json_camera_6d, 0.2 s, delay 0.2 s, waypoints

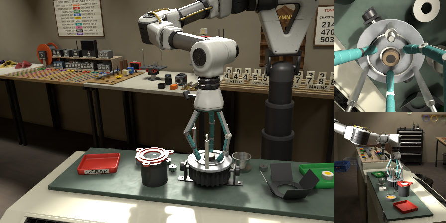R 124 126 917, 5 95 32, 96 -13 23, 52, tips 0 -33 200, 28 16 200, -28 16 200. Base. Camera 1364, -5 -95 -32
{"arm": {"position": [0.124, 0.126, 0.917], "rotation": [-0.262, -0.293, 0.919, 0.964, -0.131, 0.233], "gripper": 0.052, "thumb": [0.000, -0.033, 0.200], "index": [0.028, 0.016, 0.200], "middle": [-0.028, 0.016, 0.200]}, "base": [0.000, 0.000, 0.000]}

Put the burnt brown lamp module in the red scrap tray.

{"arm": {"position": [0.125, 0.125, 0.918], "rotation": [-0.263, -0.293, 0.919, 0.964, -0.131, 0.233], "gripper": 0.030, "thumb": [0.000, -0.021, 0.200], "index": [0.017, 0.010, 0.200], "middle": [-0.017, 0.009, 0.200]}, "base": [0.000, -0.001, 0.000]}
